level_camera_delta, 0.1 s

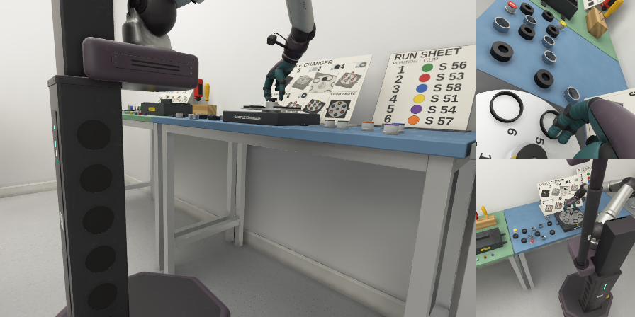R 130 -53 1012, 0 100 0, -48 0 88, 49, tips 12 15 124, 24 79 125, 6 79 125, -10 40 66, -22 40 59. Base. Camera 861, 1 17 98, 100 -3 0

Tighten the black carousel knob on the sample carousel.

R490501481500493500501t503499500i500499500m500500500r500499500l500500500 B500500500
